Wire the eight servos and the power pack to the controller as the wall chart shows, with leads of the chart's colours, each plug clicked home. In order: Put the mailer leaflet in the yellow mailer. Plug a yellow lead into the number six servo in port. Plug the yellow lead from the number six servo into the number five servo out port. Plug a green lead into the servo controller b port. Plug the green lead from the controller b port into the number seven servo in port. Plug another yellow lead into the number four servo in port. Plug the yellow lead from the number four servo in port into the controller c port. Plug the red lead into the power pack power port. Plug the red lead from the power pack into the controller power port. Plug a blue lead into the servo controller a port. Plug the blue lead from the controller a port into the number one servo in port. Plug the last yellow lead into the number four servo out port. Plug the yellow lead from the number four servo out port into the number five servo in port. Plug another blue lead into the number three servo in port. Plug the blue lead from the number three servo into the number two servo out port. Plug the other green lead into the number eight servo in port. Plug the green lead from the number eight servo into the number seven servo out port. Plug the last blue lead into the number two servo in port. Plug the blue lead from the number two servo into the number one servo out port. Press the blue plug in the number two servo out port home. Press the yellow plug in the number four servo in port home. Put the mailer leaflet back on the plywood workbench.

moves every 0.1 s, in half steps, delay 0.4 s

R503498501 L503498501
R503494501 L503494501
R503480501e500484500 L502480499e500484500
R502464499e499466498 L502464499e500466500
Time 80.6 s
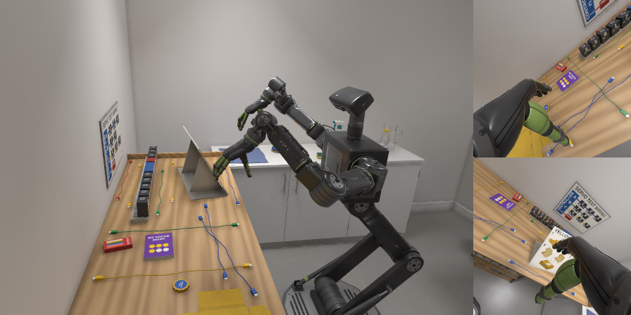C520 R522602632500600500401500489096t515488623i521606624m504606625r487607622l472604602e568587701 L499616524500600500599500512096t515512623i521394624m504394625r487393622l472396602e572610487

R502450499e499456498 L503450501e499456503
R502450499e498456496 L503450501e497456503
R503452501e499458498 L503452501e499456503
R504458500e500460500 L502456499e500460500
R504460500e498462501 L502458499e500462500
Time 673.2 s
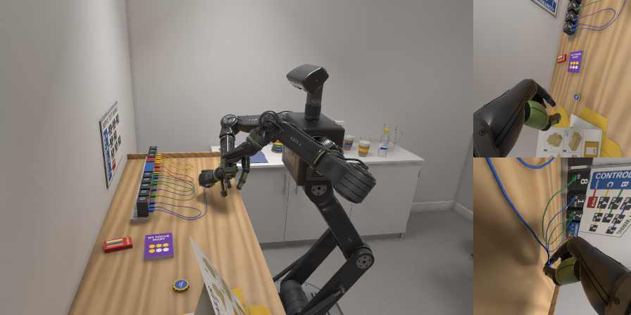C520 R467683641499566576400502497000t521539623i515561626m507545563r490543556l478541551e497610672 L500609490491590457592491462008t516470625i515438626m506457574r490460566l479461559e579589454

R503514501
R503508501
R501504502t500517493i503481493
Rt500506498i501493498
Rt500499500i500501500
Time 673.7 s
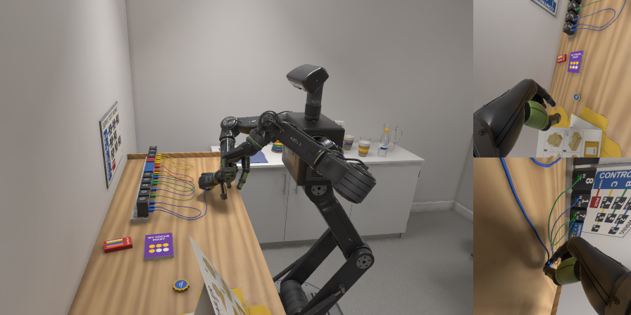C520 R467687641499565576400502497000t521539623i515561626m507545563r490543556l478541551e497613671 L500609490491590457592491462008t516470625i515438626m506457574r490460566l479461559e579589454

Rt500497500i500503500
Rt500495500i500505500
Rt497490500i500506499m500499505r500498503l501499504
Rt496491501i500503500m500499504l500499503
Rt496494501m500499509r500498507l501498506
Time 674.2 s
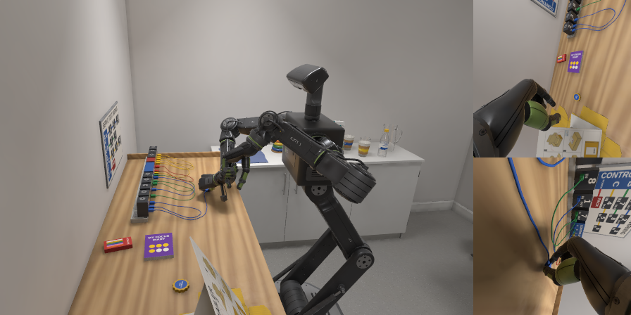C520 R467689641499565576400502497000t521538623i515563626m507545563r490543556l478541551e497614671 L500609490491590457592491462008t516470625i515438626m506457574r490460566l479461559e579589454

Rt497498501i500499500r500500504l500500503
Rt498499500r500500503l500500503
Rm499500502r500500502l500500502
Ri500499500m499500502r500500502
Rr500500502
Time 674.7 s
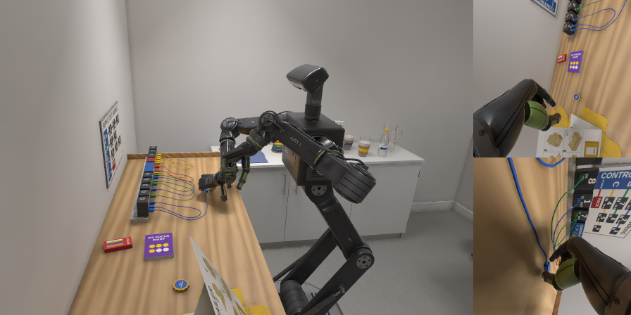C520 R467689641499566576400502497013t517527624i515568626m507543570r490541561l478539556e497614671 L500609490491590457592491462008t516470625i515438626m506457574r490460566l479461559e579589454

Rr500500502l501500501
R502490499
R503480497r500499501l501500501
R503470492
R502464490
R502466490
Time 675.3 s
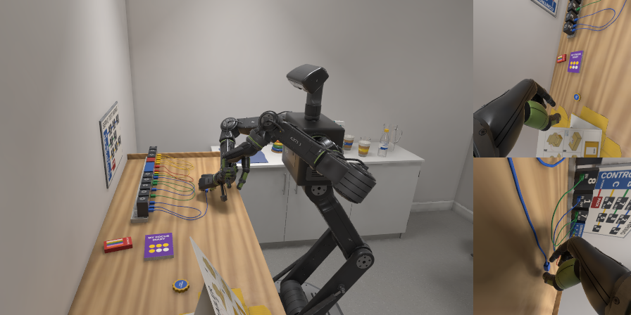C520 R467689641499566576400502497013t516527624i515567626m506543574r490541565l478539559e497614671 L500609490491590457592491462008t516470625i515438626m506457574r490460566l479461559e579589454

R501474493
R501486497
hold
hold
hold
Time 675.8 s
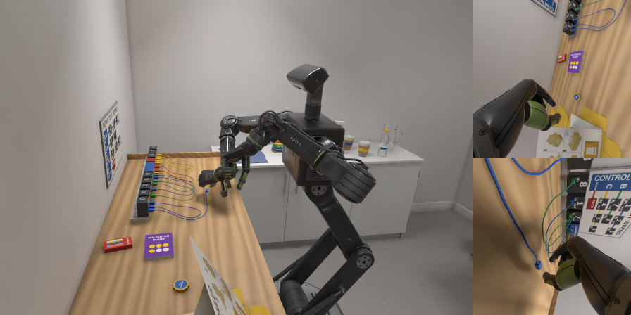C520 R467682639499566575400502497013t516527624i515567626m506543574r490540566l479539559e496611671 L500609490491590457592491462008t516470625i515438626m506457574r490460566l479461559e579589454

R500504504497504503500
R499510507494506505500e500500500
R498512510492508506500e502502504
R497510508494508507500e503508505
R500506504495504504500
hold
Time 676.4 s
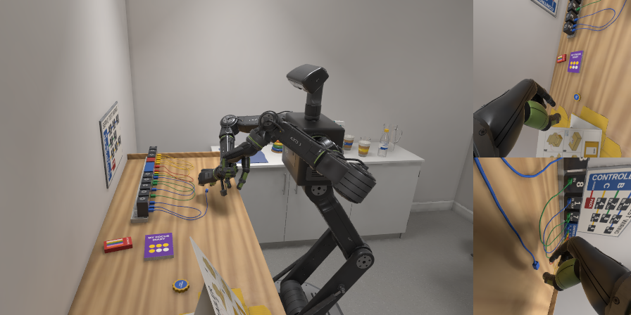C520 R467681639499567575400500499013t516527624i515567626m506543574r490540566l479539559e496610671 L500609490491590457592491462008t516470625i515438626m506457574r490460566l479461559e579589454

hold
hold
hold
hold
hold
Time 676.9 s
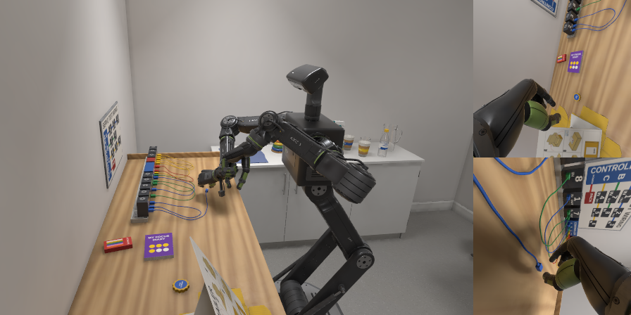C520 R466683639500570572400497503013t516527624i515567626m506543574r490540566l479539559e497611671 L500609490491590457592491462008t516470625i515438626m506457574r490460566l479461559e579590454

R502502504
R503504505
R502510510
R502516510
R502520510
R502520508
R501518506
R501514502
R503510501
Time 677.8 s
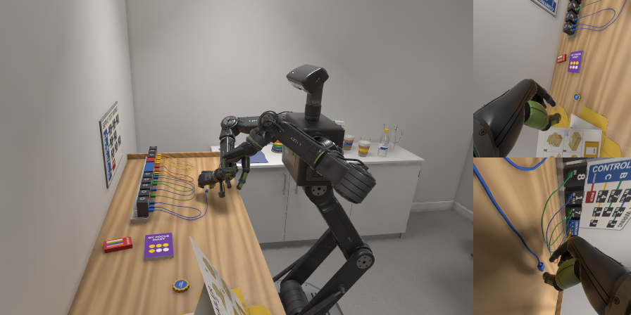C520 R466686641500570572400497503013t516527624i515567626m506543574r490540566l479539559e497613672 L500609490491590457592491462008t516470625i515438626m506457574r490460566l479461559e579590454

R503506501
hold
hold
Rt501504501i500494500
hold
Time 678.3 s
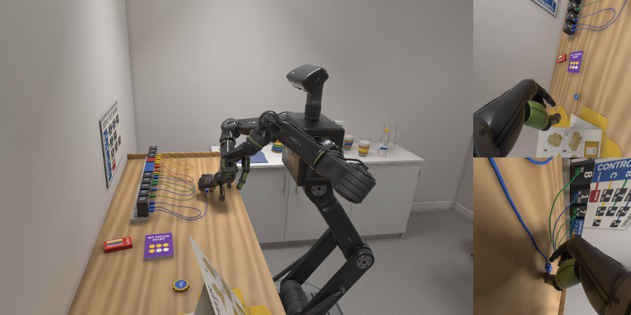C520 R466690642500569572400497503013t515527624i515567626m506543574r490540566l479539559e498615672 L500609490491590457592491462008t516470625i515438626m506457574r490460566l479461559e579590454

Rt501505500i500493500
Rt502507500i501493500
Rt501507499i501492499
Ri501491499
Rt501502499i501494499
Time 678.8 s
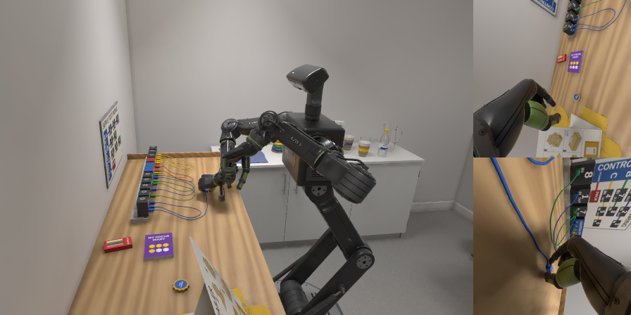C520 R466690641500569572400497503008t514530625i515563626m506543574r490540566l479539559e498616672 L500609490491590457592491462008t516470625i515438626m506457574r490460566l479461559e579589454

Rt502511497i502487496m500500499r500500499l500500499
Rt503520493i504478491m500500497r500500497l500500497
Rt503527489i505472487
Ri505473487m500500497r500500497
Ri505473487m500500497r500500497l501501498
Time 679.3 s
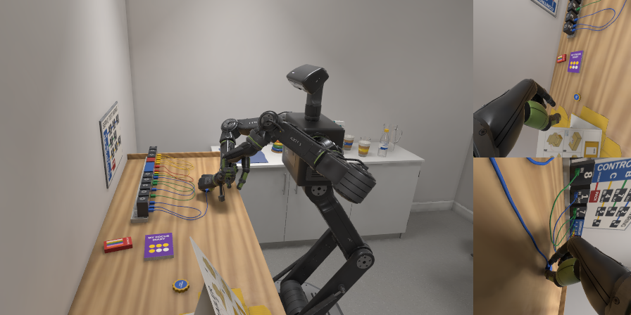C520 R466690641500569572400497503002t514534624i515559627m506543574r490540566l479539559e498616672 L500610490491590457592491462008t516470625i515438626m506457574r490460566l479461559e579589454

Rm500500497l501501498
Rm500500497r500500497l501501498
Rt505525490m500500497r500500497l500500498
hold
R503492501m500500497r500501498l500500498
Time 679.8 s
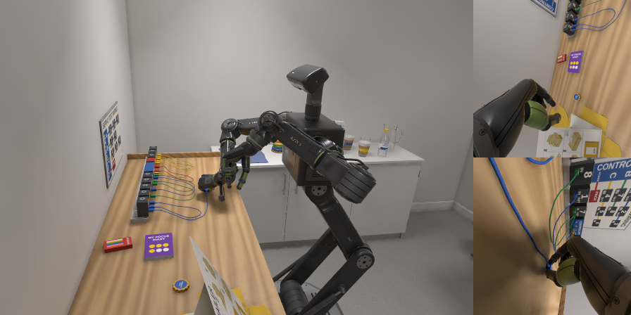C520 R466690642500569572400496503000t514536624i516558626m506543570r490540561l479540556e498616672 L500609490491590457592491462008t516470625i515438626m506457574r490460566l479461559e579589454

R502478499
R496456495499498498500t504523491i504476489m501500497r500501498l500501498e495468504
R490442489499496498500t503515495i502483494m500501498r499501498
R475438483501488497500t503512496i502486495m500501498
R460446476503482497500m500501499r499502499l500501499
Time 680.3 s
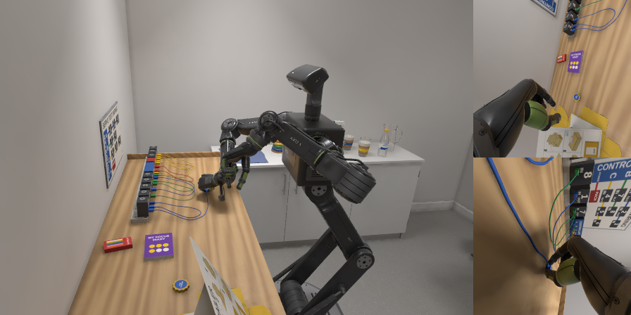C520 R466688641500570572400497503000t514535624i517558626m506544565r490541558l479540552e498615672 L500610490491590457592491462008t516470625i515438626m506457574r490460566l479461559e579590454

R444460471503474497500
R434472467505468496500t502513496
R432478468505466496500t502515496i502485495e492472484
R435480469504466498500t502517494i502482493e494472487
R440482470504464500500t502520493i503480492
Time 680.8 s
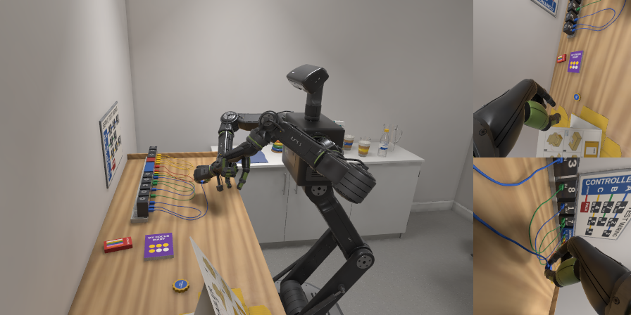C520 R457674636492569572401500489002t515534624i516558626m507545563r490543556l478542551e496605672 L500609490491590457592491462008t516470625i515438626m506457574r490460566l479461559e579590454

R444484473505464502500t503522492i504477491
R446484474506466504500t504524491i505475489
R450484477504466505500t504526489i505473487
R458484480504468505500e501484502
R465486486504474505500
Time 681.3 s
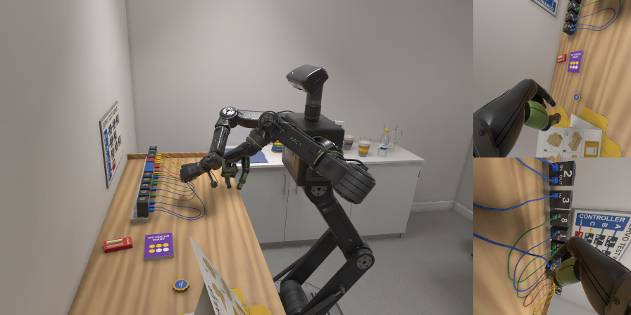C520 R439669627470565570409503458002t514535624i516558626m507545563r490543556l478542550e495599669 L500609490491590457592491462008t516470625i515438626m506457574r490460566l479461559e579590454

R475490489503480505500
R486496493502488504500t504519493i503480492
Rt503512496i501487495
R501498502498498501500i500486495
hold
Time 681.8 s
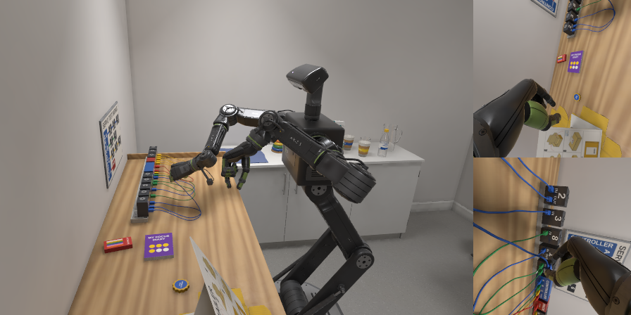C520 R427666621450560563423502437001t514535624i517557626m507545563r490543556l478542550e495596668 L500610490491590457592491462008t516470625i515438626m506457574r490460566l479461559e579589454

Ri501486495
hold
B500495503
B500483509
R502498504500500500500 B500467518
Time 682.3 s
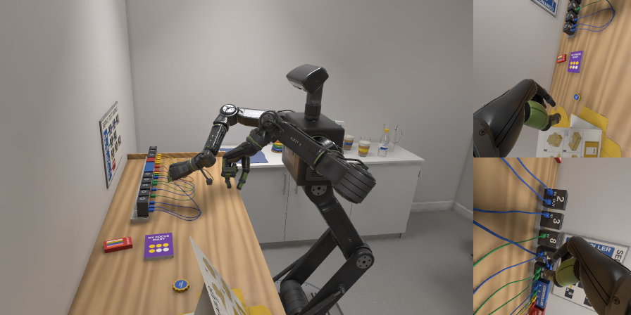C520 R426665620448559562424501435002t515534624i516558626m507545563r490543556l478542550e495596669 L500609490491590457592491462008t516470625i515438626m506457574r490460566l479461559e579589454

B501455524
R500500515 B501449527
B501450527
B501458523
B501471516
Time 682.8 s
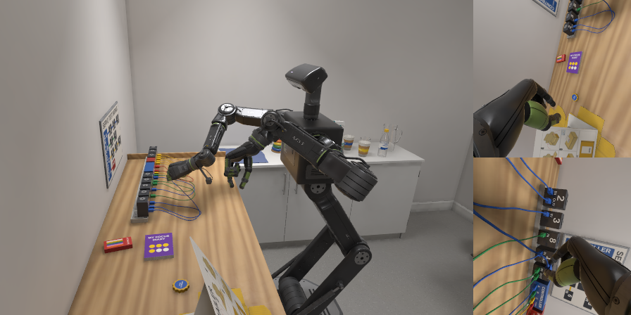C520 R424665624445559559427502431002t515534624i516558626m507545563r490543556l478542550e490596677 L503610497493590457594491467008t516470625i515438626m506457574r490460566l479461559e583588466

hold
hold
hold
hold
hold
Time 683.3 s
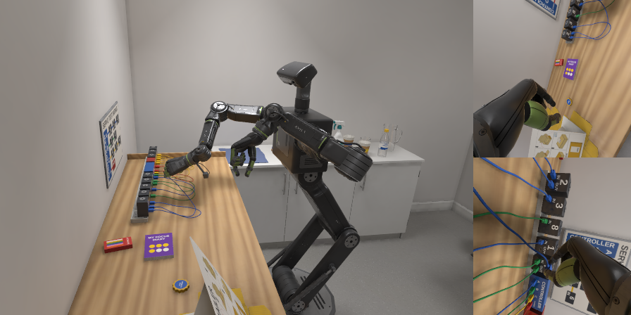C520 R419666634441560555432501426002t515534624i516558626m507545563r490543556l478542550e481596688 L507609513496589455596491473008t516470625i515438626m506457574r490460566l479461559e590590485

hold
L500496509500500500500
L503498501
hold
hold
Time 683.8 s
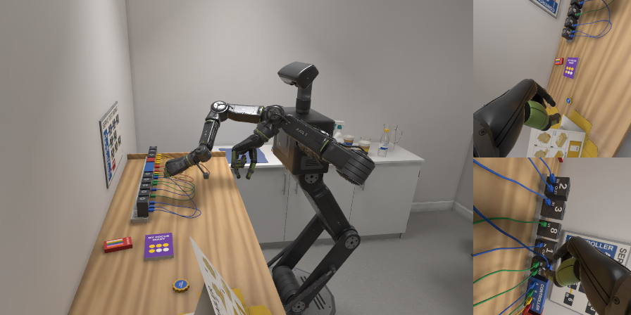C520 R419665632441559555432502427002t515534624i516558626m507545563r490543556l478542550e482596688 L507609511496590456596491473008t516470625i515438626m506457574r490460566l479461559e590589485

hold
R499500503500496500500
R496502500499492498500
R489504496499484498500
R486506493498476496500
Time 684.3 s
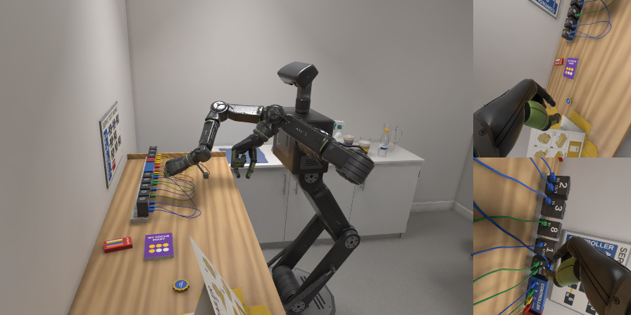C520 R419665632441559555432502427002t515534624i516558626m507545563r490543556l478542550e482596688 L507610510496590456596491473008t516470625i515438626m506457574r490460566l479461559e590590485

R483508492497470497500t501513496
R482508495497466497500t501514496i503485495
R484508499497464495500t501517495i503482493
R489506501497462495500t502520493i504480492
R493502503496462495500t503522492i504477490e511490528
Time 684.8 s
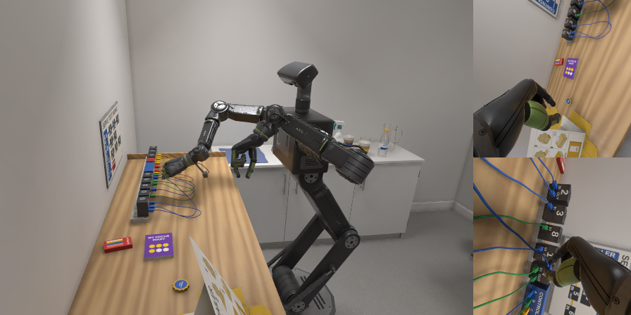C520 R416667629434561544446502416002t515534624i516558626m507545563r490543556l478542550e483597691 L507609511496590456596491473008t516470625i515438626m506457574r490460566l479461559e590589485

R497502508497464495500t503524491i504475489e509490524
R500498509498464496500t504522492i501477490
R501494511498464496500t505519493i504480492
R508496516499464494500t505522492i504478491
R510490517499464494500t505524491i503475489
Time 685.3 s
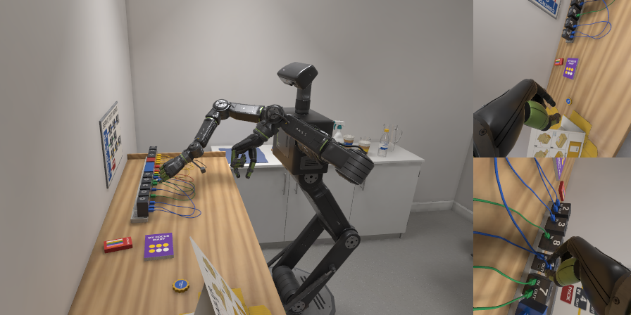C520 R412669628426564522474502403001t513535624i518558626m507545563r490543556l478542550e485596698 L507610511496590456596491473008t516470625i515438626m506457574r490460566l479461559e590590485

R512494516499466494500t506521492i498477489
R511500515499468494500t507519493i501479491
R504510514500474496500t506513496i502487495
R499520512501482497500
R495524504501490497500t502514496
